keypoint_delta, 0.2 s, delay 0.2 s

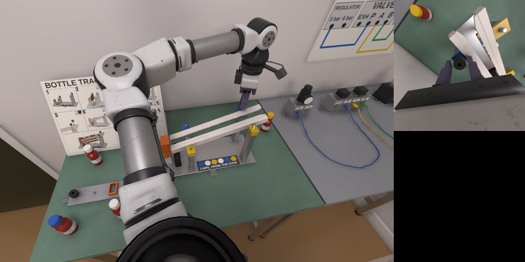R 167 403 492, 1 100 0, -24 0 -97, 36. Base. Camera 627, 0 75 66, 100 0 0

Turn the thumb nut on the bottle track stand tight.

R500500499451500489550499512 B500500500
